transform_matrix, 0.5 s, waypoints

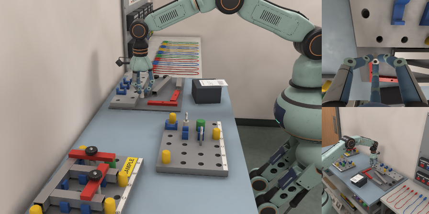R 644 56 918, 0 -1 -100, -48 -88 1, 13, tips 0 -14 146, 12 7 146, -13 8 146. Base. Camera 425 1221 1370, 11 -91 -41, -99 -12 0
matrix: 0.876 -0.483 -0.002 0.644 -0.483 -0.876 -0.008 0.056 0.002 0.008 -1.000 0.918; gripper: 0.013; thumb: 0.000 -0.014 0.146; index: 0.012 0.007 0.146; middle: -0.013 0.008 0.146
base: 0.000 0.000 0.000

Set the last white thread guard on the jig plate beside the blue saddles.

matrix: 0.979 -0.204 0.006 0.535 -0.204 -0.979 -0.013 0.209 0.009 0.011 -1.000 0.984; gripper: 0.000; thumb: 0.000 -0.008 0.144; index: 0.004 0.003 0.142; middle: -0.005 0.003 0.142
